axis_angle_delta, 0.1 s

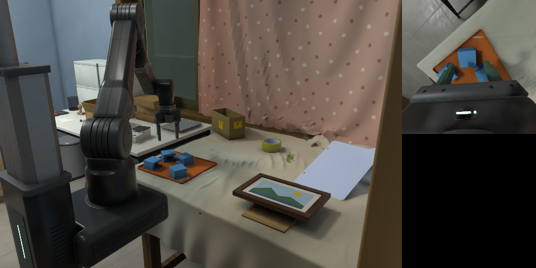R 535 224 111, 0 0 -100, 85 -53 0, 70. Base. Camera -461 -758 572, 74 59 -31, 62 -79 -2

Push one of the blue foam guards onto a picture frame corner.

position: -0.6 -0.3 -2.4
base: 0.0 0.0 0.0
